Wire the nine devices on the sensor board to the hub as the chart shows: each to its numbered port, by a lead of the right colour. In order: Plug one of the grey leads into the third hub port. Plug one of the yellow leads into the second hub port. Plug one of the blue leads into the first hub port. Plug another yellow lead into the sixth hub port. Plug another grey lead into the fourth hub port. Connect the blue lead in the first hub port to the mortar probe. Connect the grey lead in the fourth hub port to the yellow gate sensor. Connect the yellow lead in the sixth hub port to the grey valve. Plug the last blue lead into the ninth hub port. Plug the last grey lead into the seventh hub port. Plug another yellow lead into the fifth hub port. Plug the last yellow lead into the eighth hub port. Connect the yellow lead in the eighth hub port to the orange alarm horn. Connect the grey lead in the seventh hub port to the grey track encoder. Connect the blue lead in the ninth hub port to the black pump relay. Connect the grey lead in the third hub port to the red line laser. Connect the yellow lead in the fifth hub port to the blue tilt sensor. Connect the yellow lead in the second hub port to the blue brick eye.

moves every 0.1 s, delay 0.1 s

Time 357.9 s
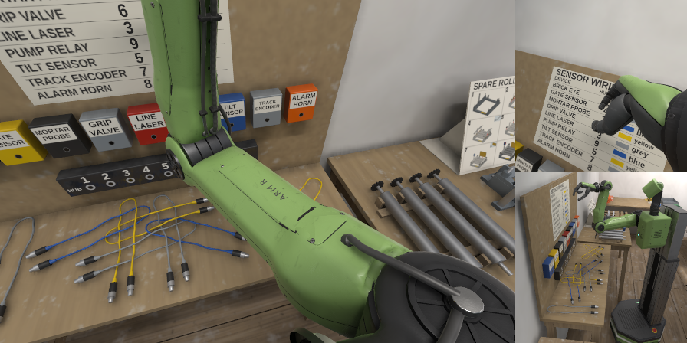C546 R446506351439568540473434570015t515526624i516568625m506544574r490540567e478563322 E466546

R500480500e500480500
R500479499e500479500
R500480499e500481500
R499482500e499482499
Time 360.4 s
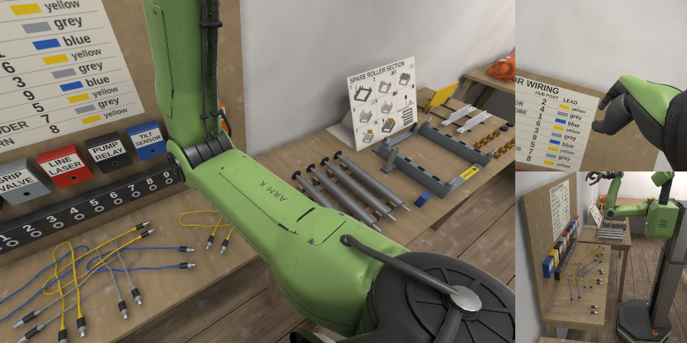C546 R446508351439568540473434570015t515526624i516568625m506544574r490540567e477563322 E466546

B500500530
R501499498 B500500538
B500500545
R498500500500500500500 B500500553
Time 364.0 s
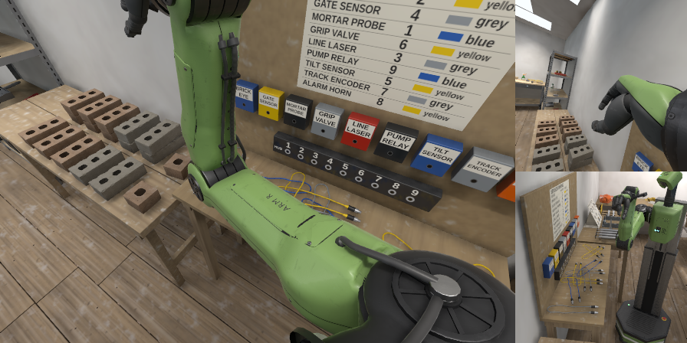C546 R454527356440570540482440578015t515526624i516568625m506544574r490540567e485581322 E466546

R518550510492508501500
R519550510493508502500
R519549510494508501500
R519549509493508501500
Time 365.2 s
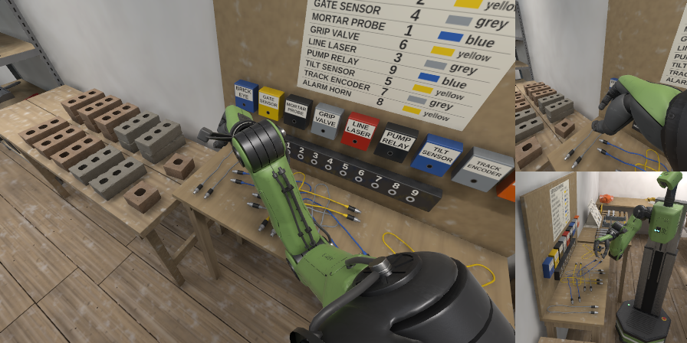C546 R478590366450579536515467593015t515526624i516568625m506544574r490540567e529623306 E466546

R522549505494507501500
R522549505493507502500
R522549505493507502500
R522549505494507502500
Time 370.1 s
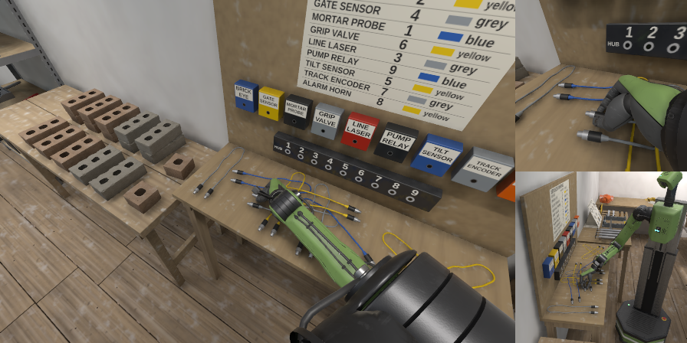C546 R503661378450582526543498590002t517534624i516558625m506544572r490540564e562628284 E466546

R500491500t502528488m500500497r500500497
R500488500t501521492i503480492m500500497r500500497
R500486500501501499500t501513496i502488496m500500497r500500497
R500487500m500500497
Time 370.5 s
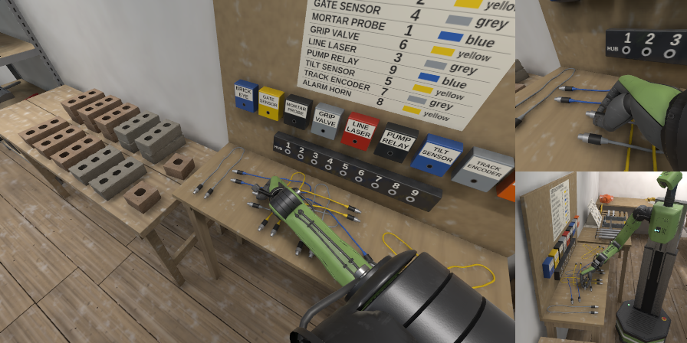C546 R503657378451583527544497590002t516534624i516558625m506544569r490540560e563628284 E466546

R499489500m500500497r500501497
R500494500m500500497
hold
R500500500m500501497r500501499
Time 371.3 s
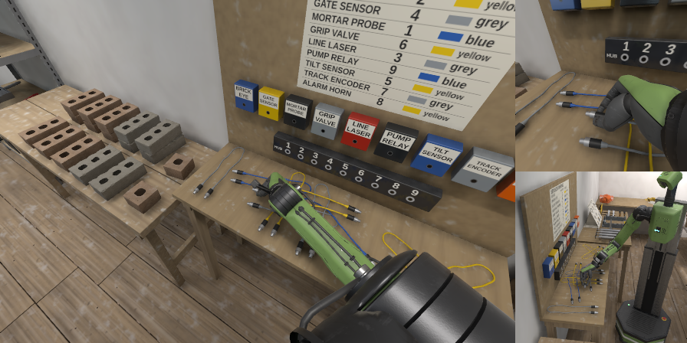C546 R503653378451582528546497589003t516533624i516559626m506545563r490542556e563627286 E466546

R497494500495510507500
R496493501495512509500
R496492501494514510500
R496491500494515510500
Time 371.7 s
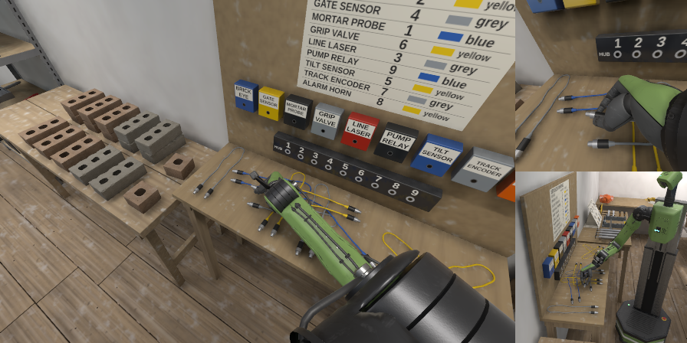C546 R502651378446579531558508581003t516534624i516559626m506545562r490543555e561627287 E466546

R496491500494514510500
R496492499494514509500
R496492500495513509500
R496494500496512508500
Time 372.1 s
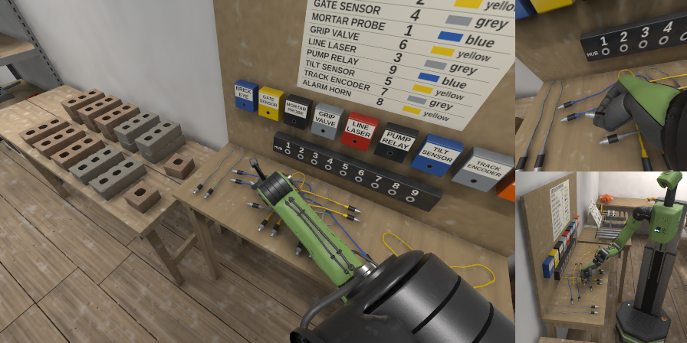C546 R500647378442573536572525565003t516534624i516559626m506545562r490543555e556628290 E466546

R497495500496510507500
R498495499497508505500
hold
R499499500499501501500
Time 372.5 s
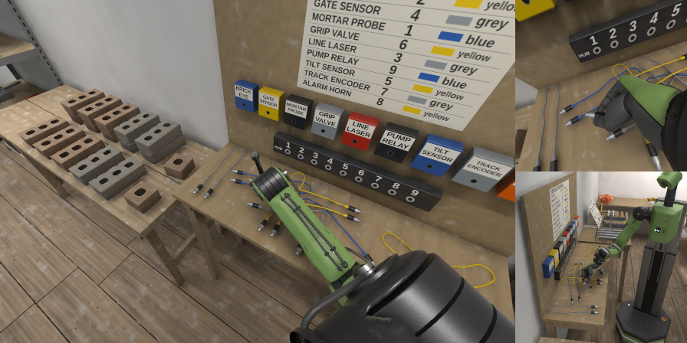C546 R499645378441570541577535553003t516534624i516559626m506545562r490543555e552628291 E466546

hold
R500500500500500500500
hold
hold
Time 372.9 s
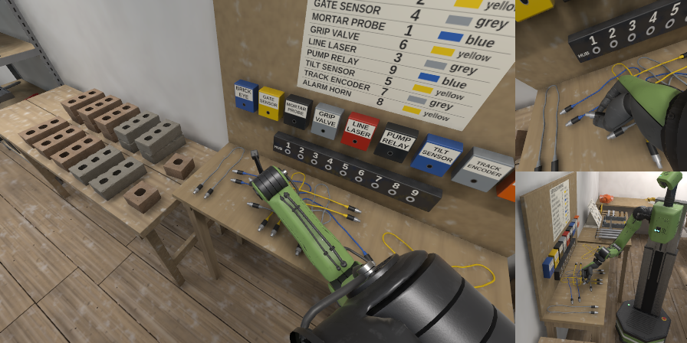C546 R499645378441570541578535553003t516534624i516559626m506545562r490543555e552628291 E466546

Rt503517494
B500500493
B500500478
R501500500 B500500459
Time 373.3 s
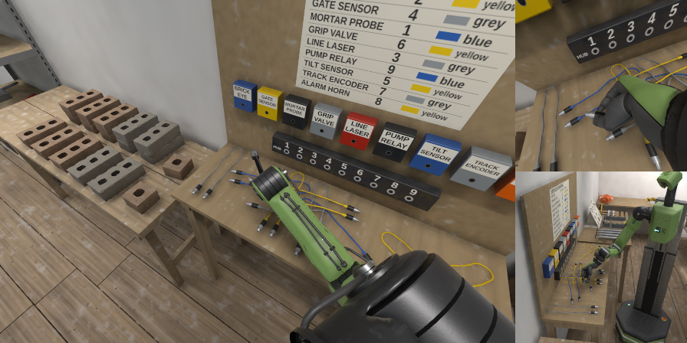C546 R499645378441570541578535553003t516534624i516559626m506545562r490543555e551628292 E466546

B500500445
B500500438
R501500500 B500500438
B500500444
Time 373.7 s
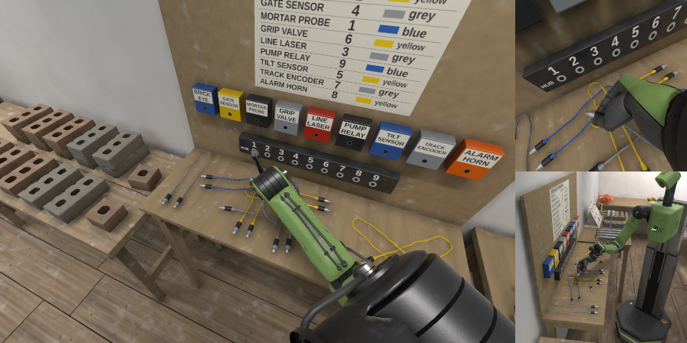C546 R499645378441570541578535553003t517534624i516559626m506545562r490543555e552628291 E466546

B500500456
B500500472
R499499500
R498499500
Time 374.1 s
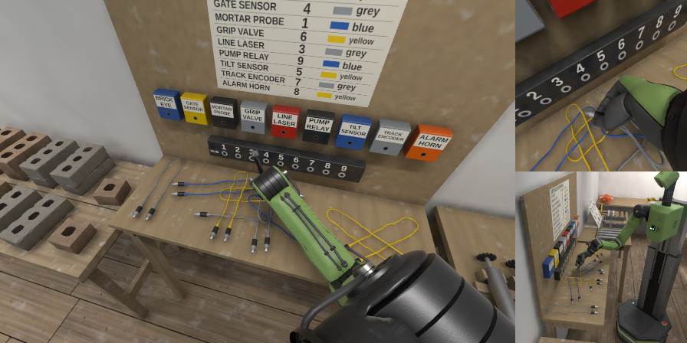C546 R499645378441570541578535553003t518534624i516559626m506545562r490543555e551628292 E466546

R498500500
hold
hold
hold
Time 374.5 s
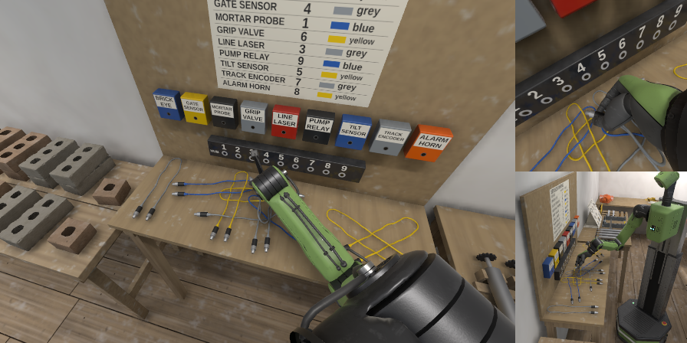C546 R499645378441570541578535553003t518534624i516559626m506545562r490543555e552628291 E466546

hold
hold
hold
hold
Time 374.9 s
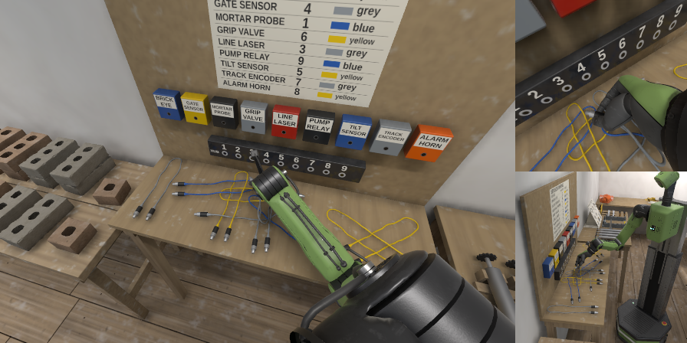C546 R499645378441570541578535553003t518534624i516559626m506545562r490543555e552628291 E466546

R499498501499503502500
R498496502498507504500
R496494503497510506500
R496494503496512508500
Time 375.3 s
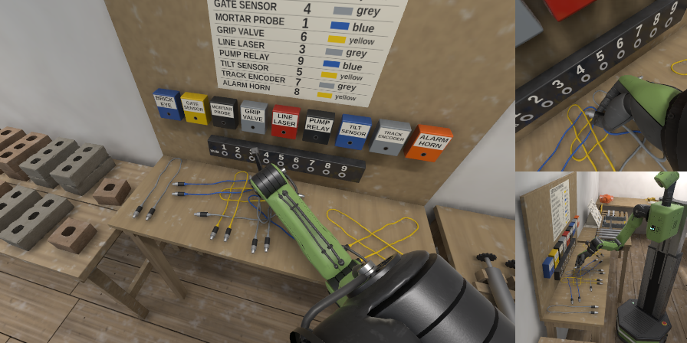C546 R498644379441568543579539546003t518534624i516559626m506545562r490543555e550628292 E466546

R496493503496514509500
R495492503495515509500
R495492503495515508500
R495492503495515508500
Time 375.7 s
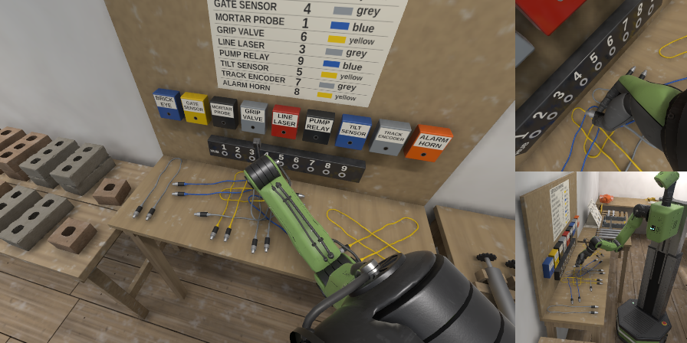C546 R496640381442564551581552526003t518534624i516559626m506545562r490543555e545628296 E466546

R495492503496515508500t500516494i502483493
R495492503496515508500
R495493503496515508500
R495493503496515508500
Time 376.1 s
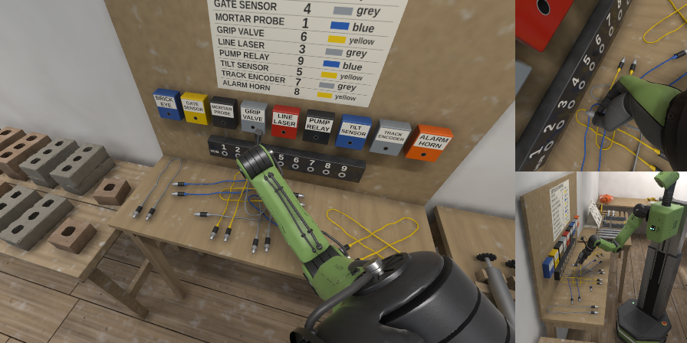C546 R494637383448560561576565501003t518533624i516558625m506545562r490543555e537626301 E466546

R495494502496515507500
R496495501496514507500
R497496501497512505500
R498498503497509504500
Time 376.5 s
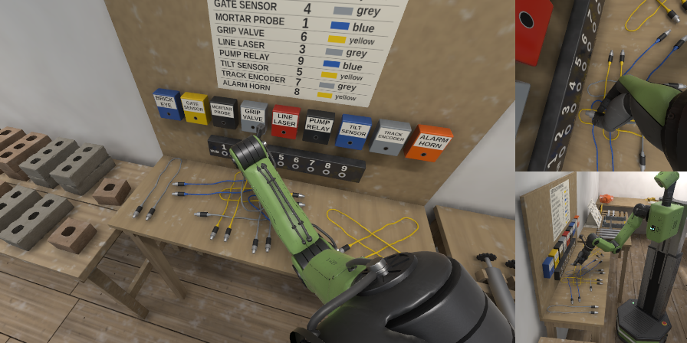C546 R493634384456559568568571482003t518533624i516558625m506545562r490543555e532624304 E466546

R500502508499505502500
R502505512500502500500
R503504509
hold
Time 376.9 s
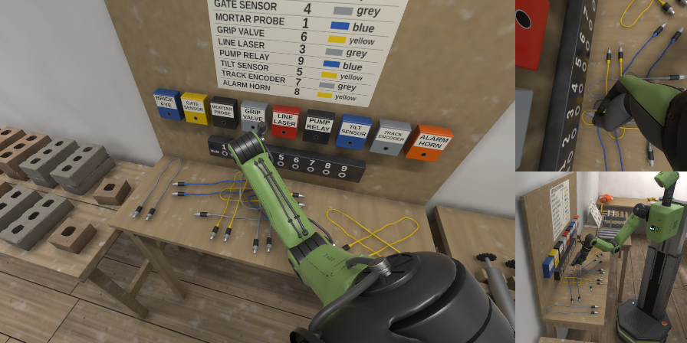C546 R493636387458559569566572478003t517533624i516558625m506545562r490543555e531623305 E466546

hold
hold
hold
hold
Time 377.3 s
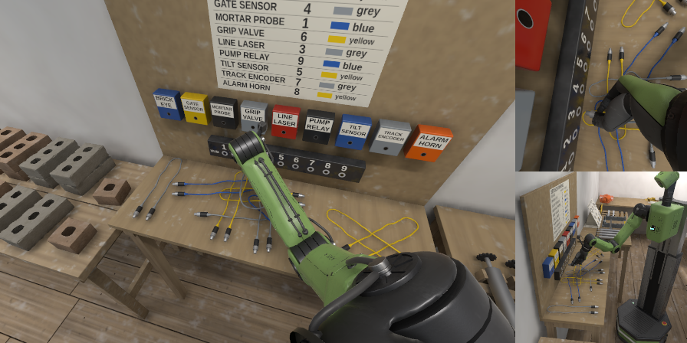C546 R493636388458559569566572478003t517533624i516558625m506545562r490543555e531623306 E466546

hold
Rt499517495
hold
hold
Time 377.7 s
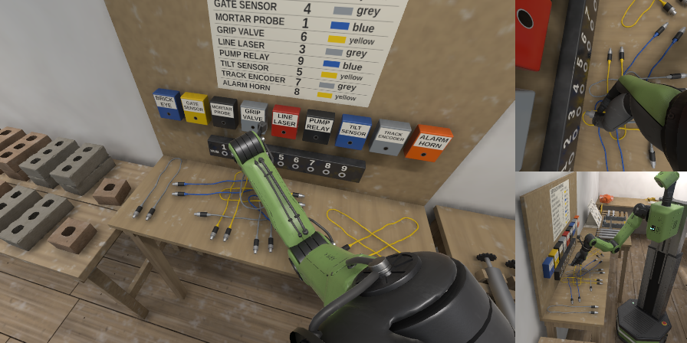C546 R493636388458559569566572478003t517533624i516558625m506545562r490543555e531623306 E466546

hold
hold
hold
hold
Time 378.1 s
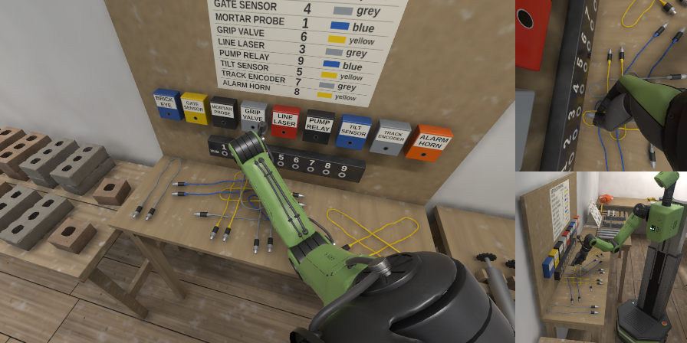C546 R493636388458559569566572478003t515533625i516558625m506545562r490543555e531623306 E466546

hold
Rt503517494
hold
hold
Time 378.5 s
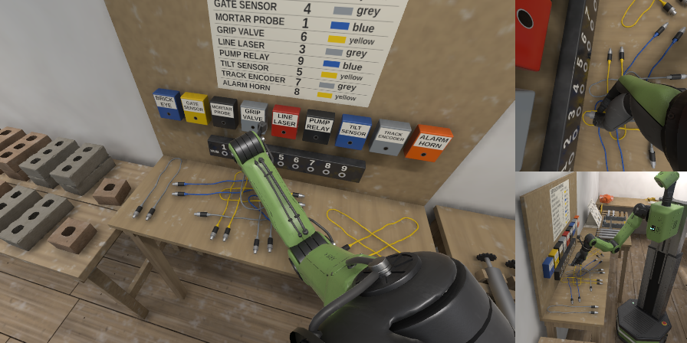C546 R493636388458559569566572478003t516533625i516558625m506545562r490543555e531623306 E466546

R501501504501498499500
R502502507502497498500
R503502508502498499500
R502501507501499499500
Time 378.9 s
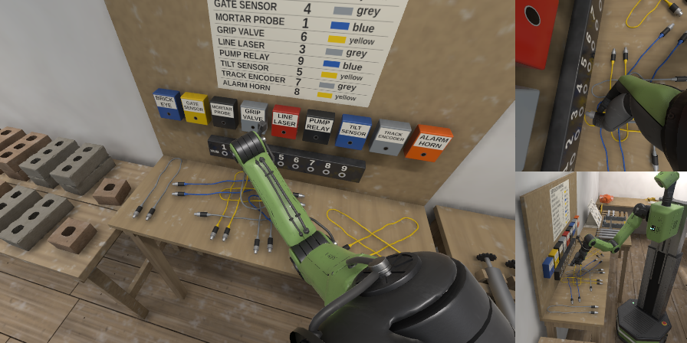C546 R494636390457558569568571482003t516533625i516558625m506545562r490543555e531623306 E466546

R502499506
R501499506500500499500
R501500506
R501499505
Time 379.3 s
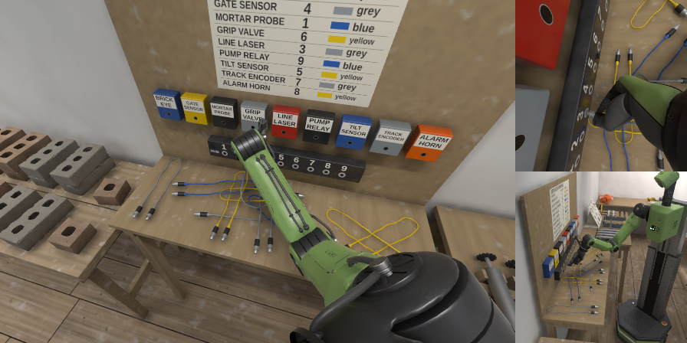C546 R494636392458559569569570482003t516533625i516558625m506545562r490543555e531622308 E466546

R500498504t501519493i503482493
R500499503t502522492i504479491
Rt503525490i505475489
Rt504528488i506472486
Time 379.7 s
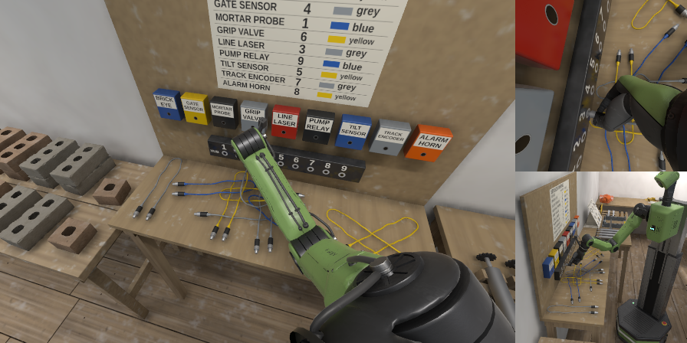C546 R495636393458559569569570482003t516534624i516558625m506545562r490543555e531621309 E466546

Rt504532486i506469484
Rt504535483i507466481
hold
hold
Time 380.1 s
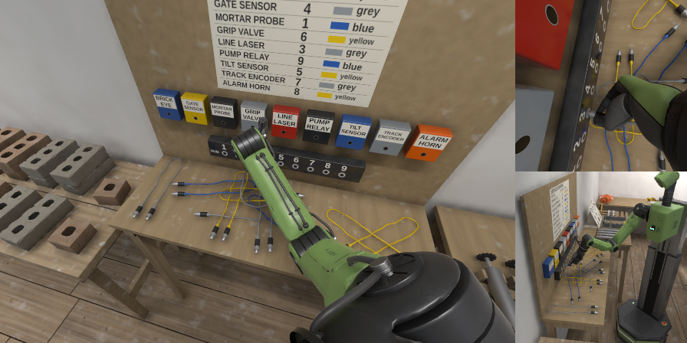C546 R495636393458559569569570482002t516535624i516558625m506545562r490543555e531621309 E466546

R500499504t505535482i508465480
R501499507
R501499509500500499500
R500498511
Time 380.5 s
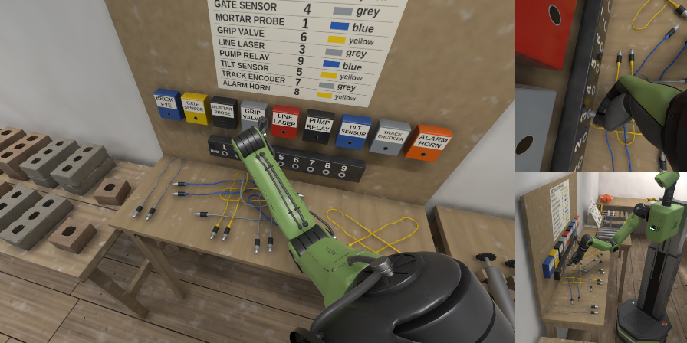C545 R495636394458559569569570482001t515535624i516558625m506545562r490543555e531621310 E466546

R500499513
R501499513
R500499510t505534482i507465480
hold
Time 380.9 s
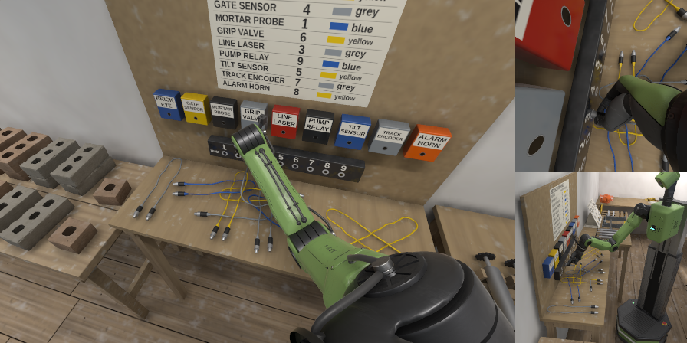C545 R495636397459560568570569481001t514536624i516559625m506545562r490543555e530619312 E466546

R499501506
R500501502
R499502500
R499502498
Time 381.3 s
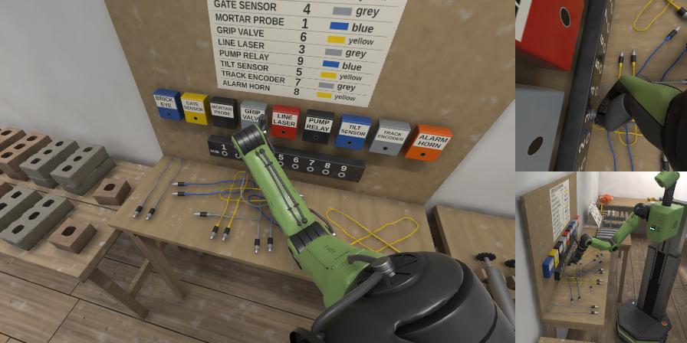C546 R495636395459560569569570481001t514536624i516558625m506545562r490543555e531620310 E466546

R499501498
hold
hold
Rt502522491i503478490
Rt500504499i500496499
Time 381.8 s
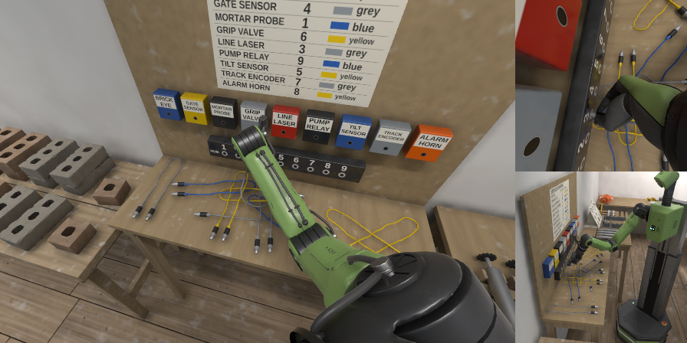C546 R495636395458559569569570482001t515536624i517558625m506545562r490543555e531620310 E466546

Rt500499500i499501500
Rt499497500i497502500
Rt499497499i499503499
Rt500494500i499506500m500500502r500499502
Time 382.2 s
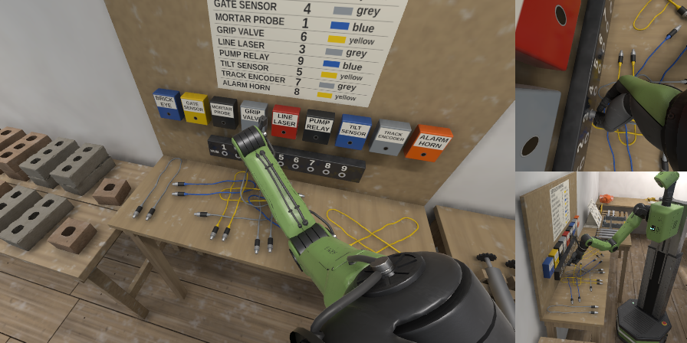C546 R495636395458559569569570482005t515533624i517561626m506545562r490543555e531620309 E466546

Rt500493500i499508499r500499505
Ri499505500m500498507r500497506
Ri499502500m500498508r500498506
Rm500499508r500499505
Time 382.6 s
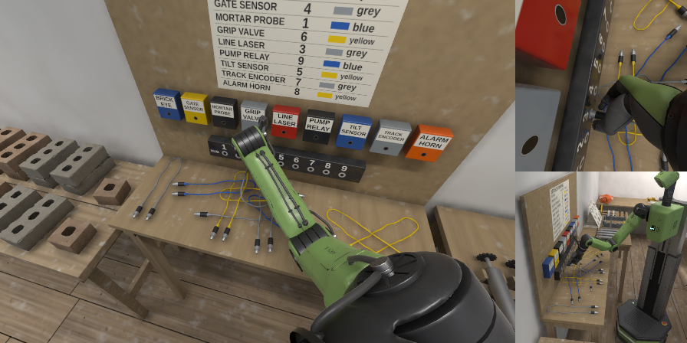C546 R495636395458559569569570482015t515526624i516568625m506545565r490541560e531620309 E466546

R501498496m500500502r500500504
R505492488m500500502
R508488481502499499500m500500502
R509487477507496499500
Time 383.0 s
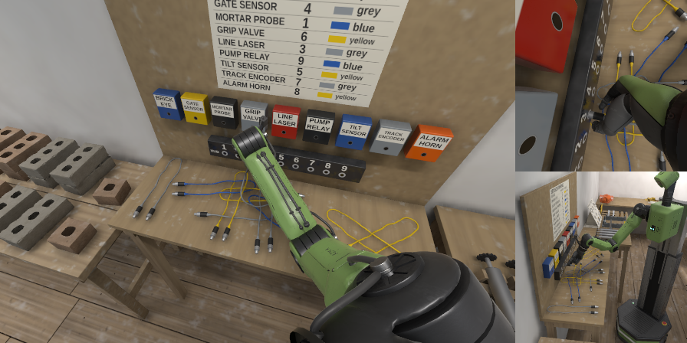C546 R497634391459559569570569482015t515525624i515568625m507543572r490540565e534622307 E466546

R508491475512492500500
R508498473514488499500
R508504470513487499500
R506505469513486499500
